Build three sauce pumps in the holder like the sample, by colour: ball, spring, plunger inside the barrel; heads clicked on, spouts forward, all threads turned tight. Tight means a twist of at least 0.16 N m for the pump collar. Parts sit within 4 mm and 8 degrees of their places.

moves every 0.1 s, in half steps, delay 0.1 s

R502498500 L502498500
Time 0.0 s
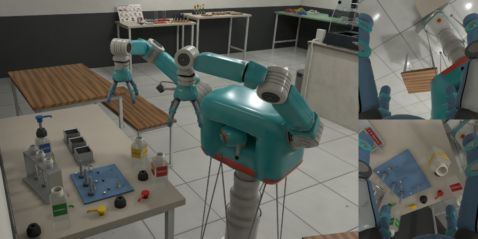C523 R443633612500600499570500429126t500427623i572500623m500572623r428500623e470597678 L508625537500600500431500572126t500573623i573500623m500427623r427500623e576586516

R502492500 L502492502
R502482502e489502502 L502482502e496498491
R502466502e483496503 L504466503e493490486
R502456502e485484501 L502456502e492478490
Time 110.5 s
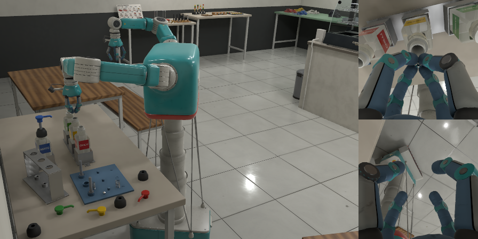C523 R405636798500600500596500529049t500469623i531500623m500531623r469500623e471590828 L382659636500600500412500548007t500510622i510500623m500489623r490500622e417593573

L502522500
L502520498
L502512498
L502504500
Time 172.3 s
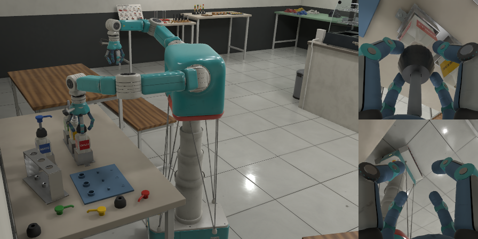C523 R407636777500600500587500549049t500469623i531500623m500531623r469500623e465591820 L395670612500600500411500455052t500533623i532500623m500467623r467500623e455607572

L502498500500390502500
L502496500500388502500
L500496500502388502500e500488502
L502498500502392502500t500495500i496500500m500505500r505500500
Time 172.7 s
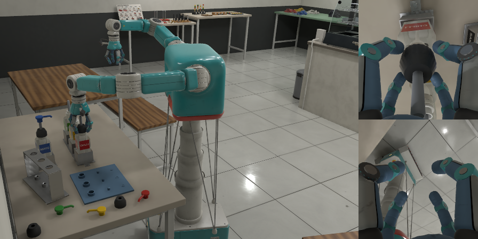C523 R407636777500600500587500549049t500469623i531500623m500531623r469500623e465591820 L395670612500600499472499404052t500533623i532500623m500467623r467500623e455607572

L502498500500404500500r506500500
L502498500500424500500t500495500i496500500m500505500
L500496500500456500500t500495500i496500501m500505500r506500500
Lt500495500i496500501m500505500r506500500
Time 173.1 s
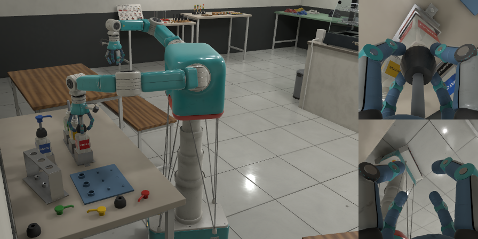C523 R407636777500600500587500549049t500469623i531500623m500531623r469500623e465590820 L395671612500600500541500409044t500529623i529500623m500471623r472500623e455605572

L502498500500498500500t500499500i495500500m500506500r506500500
Lt500496498i494500497m500507497r506500497
Lt500489495i485500493m500515493r515500493
Lt500483492i478500489m500522489r523500488
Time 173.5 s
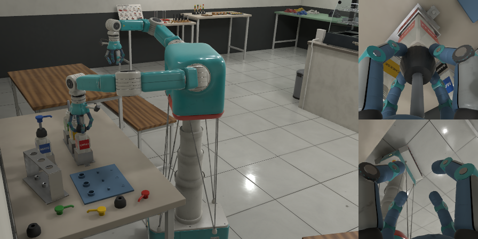C523 R407636777500600500587500549049t500469623i531500623m500531623r469500623e465590820 L395671612500600500547500412040t500527623i527500623m500474624r474500624e455605572

L502496500500506500500t500483493i477500490m500523490r523500489
L502496500500530500500m500522490
L502496500500558500500
L502496500500586500500
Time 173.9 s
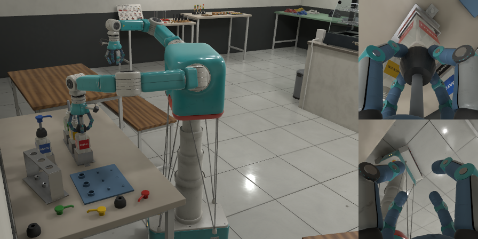C523 R407636777500600500587500549049t500469623i531500623m500531623r469500623e465590820 L395671612500600500533500406037t500525623i526500622m500475623r475500623e455605572

L502496500500602500500
L502496500500610498500
L502496500500612498500
L502498500500612500500
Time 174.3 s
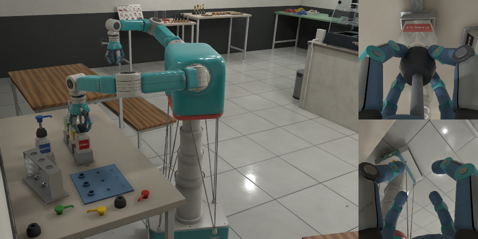C523 R407636777500600500587500549049t500469623i531500623m500531623r469500623e465590820 L395671612500600500459500409037t500525623i526500622m500475623r475500623e455606572

L502498500500612500500
L502496500500610500500
L502496500500612500500
L502498500498610500500
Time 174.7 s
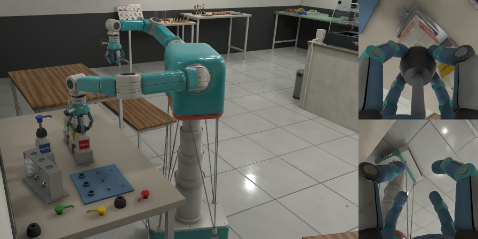C523 R407636777500600500587500549049t500469623i531500623m500531623r469500623e465590820 L395671612500600500405500469037t500525623i526500622m500475623r475500623e455608572

L502498500498610498500
L502498502500612498500
L500496500500612498500
L502496500500612500500
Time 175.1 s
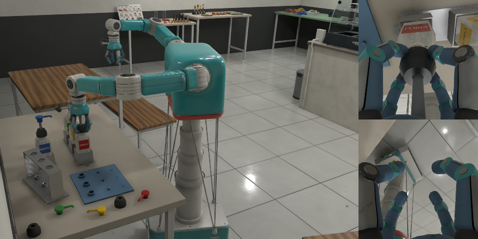C523 R407636777500600500587500549049t500469623i531500623m500531623r469500623e465590820 L395671612500600500413500548037t500525623i526500622m500475623r475500623e455609572

L502498500500612500500
L502498500500610500500
L500498500500610498500
L500498500500612498500
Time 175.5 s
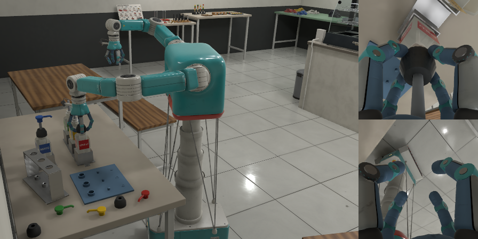C523 R407636777500600500587500549049t500469623i531500623m500531623r469500623e465590820 L395671612500600499476500597037t500525623i526500623m500475623r475500623e455609572

L502496502500612500500
L502496502500612500500
L502498500500612498500
L502498500500612498500
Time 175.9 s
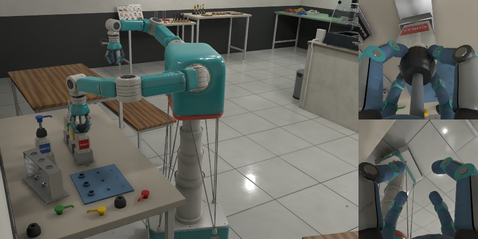C523 R407636777500600500587500549049t500469623i531500623m500531623r469500623e465590820 L395671612500600499556501583037t500525623i526500623m500475623r475500623e455610572

L502498500500610498500e502496498
L502498500500612498500
L502498500500610498500
L502498502500594500500
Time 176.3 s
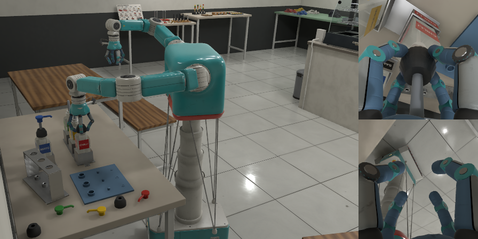C523 R407636777500600500587500549049t500469623i531500623m500531623r469500623e465590820 L395671612500600499599500515037t500525623i526500623m500475623r475500623e455610572

L502498500500576500500t500488495i483500493m500517493r517500493
L502498500500542500500t500496498i494500498m500506498r506500498
L502498500500508500500t500501500i501500500m500499500r499500500
L502498500502472500500t500502500i502500500m500498500r498500500
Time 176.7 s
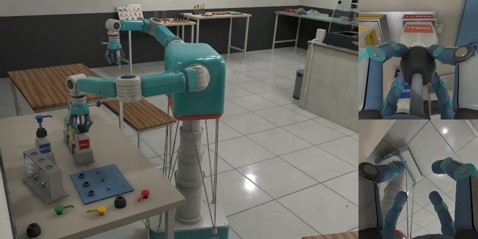C523 R407636777500600500587500549049t500469623i531500623m500531623r469500623e465590820 L395671612499600499596500472039t500526623i527500623m500474623r475500623e455610572

L502498500502442500500t500503500i503500500m500497500r497500500
L502498500500416500500t500504500i504500500m500496500r496500500
L502496500500400502500t500504500i504500500m500495500r494500500
L500496500500390502500r496500500
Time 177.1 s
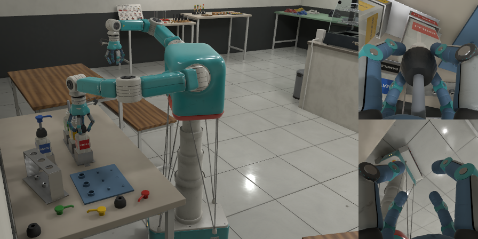C523 R407636777500600500587500549049t500469623i531500623m500531623r469500623e465590820 L395671612500600500598500519046t500530623i530500623m500470623r471500623e455610572

L500496500500388502500t500502500m500498500
L502498500500388502500
L502498500500388502500e502492498
L502498500502388502500
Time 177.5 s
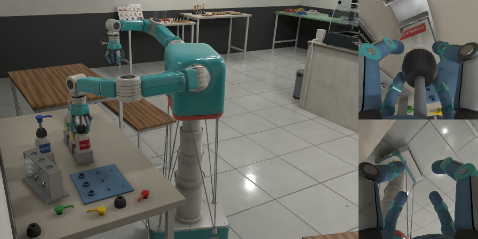C523 R407636777500600500587500549049t500469623i531500623m500531623r469500623e465590820 L395671612500600499552501585051t500533623i532500623m500468623r468500623e455610572

L502496500502388502500
L502494500500388500500
L502496500500390500500
L502498500500390502500
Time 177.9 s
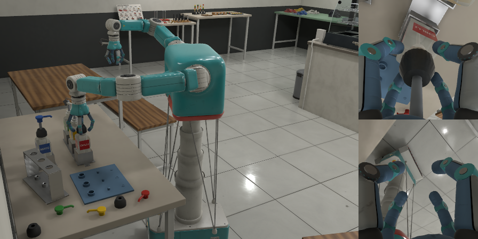C523 R407636777500600500587500549049t500469623i531500623m500531623r469500623e465591820 L395671612500600500472500596052t500533623i532500623m500468623r467500623e455609572

L502498500500390502500
L502496498500388502500
L502496500500388502500
L500498500500388502500
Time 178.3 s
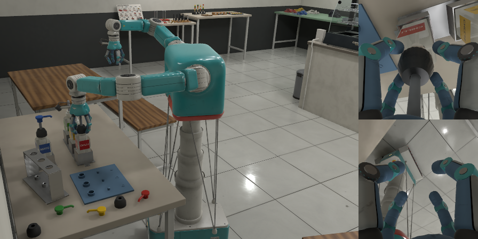C523 R407636777500600500587500549049t500469623i531500623m500531623r469500623e465591820 L395671612500600500411500545052t500533623i532500623m500468623r467500623e455609572

L500498500500388502500
L502498500500388502500
L502496500502390502500e502490498
L502496500502390502500
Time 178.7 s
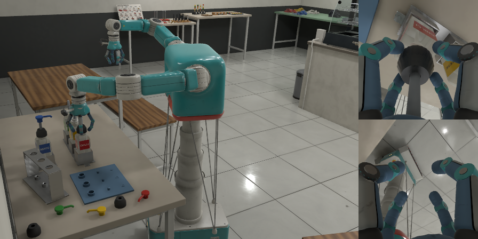C523 R407636777500600500587500549049t500469623i531500623m500531623r469500623e465591820 L395671612500600499406499465052t500533623i532500623m500468623r467500623e455608572

L502496500500390500500
L502500500500388500500
L500498500500388502500
L502496500500388502500
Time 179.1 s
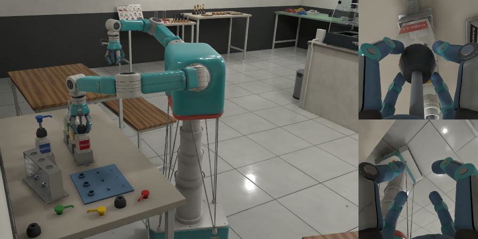C523 R407636777500600500587500549049t500469623i531500623m500531623r469500623e465590820 L395671612500600500462500407052t500533623i532500623m500468623r467500623e455607572

L502496500500390502500t500496500i496500500m500504500r504500500
L502496500500404500500m500505500r505500500
L502496500502426500500t500496500i496500500r505500500
L502496500500458500500t500495500i496500500m500505500r505500500
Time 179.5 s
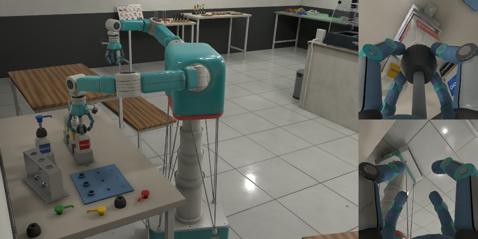C523 R407636777500600500587500549049t500469623i531500623m500531623r469500623e465590820 L395671612500600500535500406045t500530623i530500623m500471623r471500623e455606572

L502498500500484500500i496500500m500505500r505500500
Lt500498500i496500500m500505500r505500500
Lt500497499i496500499m500505499r505500499
Lt500490496i487500495m500513494r513500494
Lt500484494i479500491m500521490r522500490
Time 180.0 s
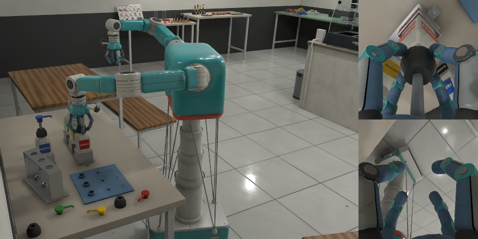C523 R407636777500600500587500549049t500469623i531500623m500531623r469500623e465590820 L395671612500600500547500412040t500527623i527500623m500474624r474500624e455606572

L502498500500506500500t500484493i477500490m500523489r523500489
L502496500500528500500i478500490m500522490
L502496500500554500500
L502496500500580500500
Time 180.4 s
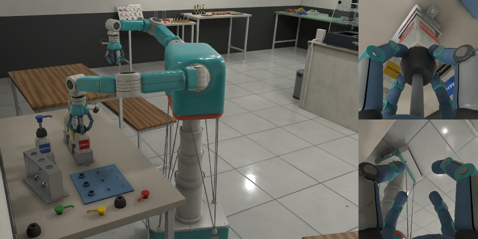C523 R407636777500600500587500549049t500469623i531500623m500531623r469500623e465590820 L395671612500600500534500406038t500526623i526500623m500475623r475500623e455607572

L502498500500594500500
L502498500500600500500
L502496500500602500500
L502496500500602498500
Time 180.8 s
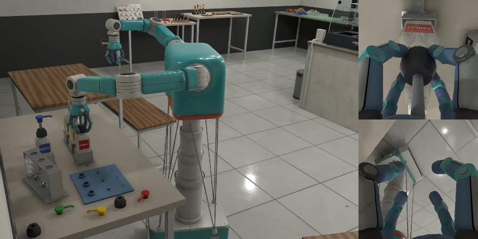C523 R407636777500600500587500549049t500469623i531500623m500531623r469500623e465590820 L395671612500600500466500406038t500526623i526500622m500475623r475500623e455607572

L500498500500604498500
L500498500500604500500
L502498500500602500500
L502496500500602500500
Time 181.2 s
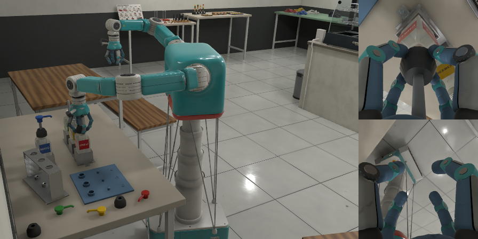C523 R407636777500600500587500549049t500469623i531500623m500531623r469500623e465590820 L395672612500600500410500456038t500526623i526500622m500475623r475500623e455608572

L502496502500602500500e500496500
L502496502500604500500
L502496500500602500500
L502498500500602500500
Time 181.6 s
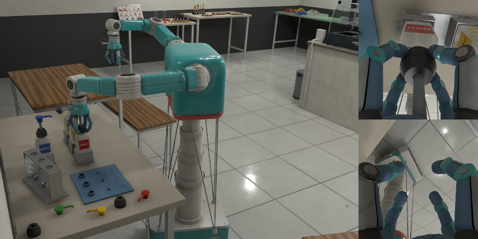C523 R407636777500600500587500549049t500469623i531500623m500531623r469500623e465590820 L395672612500600500405500531038t500526623i526500622m500475623r475500623e455608572

L502498500500602498500
L502498502500606498500
L499498504500602500500r520500491
L500498502500590500500
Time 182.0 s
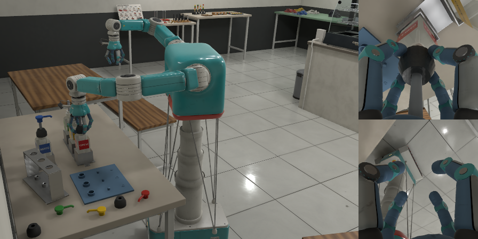C523 R407636777500600500587500549049t500469623i531500623m500531623r469500623e465590820 L395672612500600500451500587037t500525622i528500623m500474623r477500622e455609572

L500498502500574500500i476500489
L500498502500546500500
L500498502500520500500
Lt500487495m501524489
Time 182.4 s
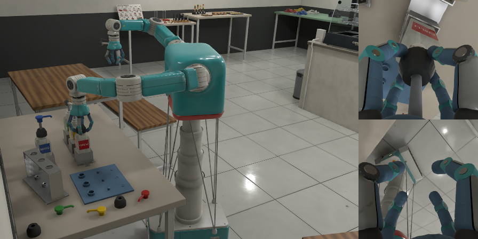C523 R407636777500600500587500549049t500469623i531500623m500531623r469500623e465590820 L395672612500600500490500599037t500524622i527500622m500474623r476500622e455610572

hold
Lt500490496i482500493m501518492r516500493
Lt500497499i494500498m500506498r506500498
L502498502500506500500t500501500i501500500m500499500r499500500
Lt500502500i502500500m500498500r498500500
L502496502500502500500t500503500i503500500m500497500r497500500
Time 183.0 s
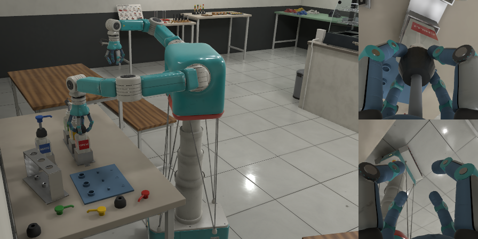C523 R407636777500600500587500549049t500469623i531500623m500531623r469500623e465590820 L395672612500600500491500600040t500525622i528500623m500472623r475500623e455610572

L500486500t500504500i504500500m500497500r496500500
L500470500i503500500r497500500
L502444500i501500500
L504422499
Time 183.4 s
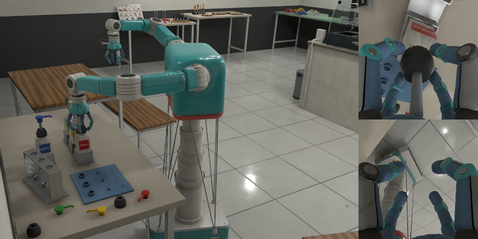C523 R407636777500600500587500549049t500469623i531500623m500531623r469500623e465590820 L395669612500600500492500600047t500529622i531500623m500469623r471500623e455608572

L511408488500494500500t500501500m500499500r498500500
L518406473500490500500t500502500i501500500r497500500
L526426460502484500500t500503501m500499500
L534456452500480500500
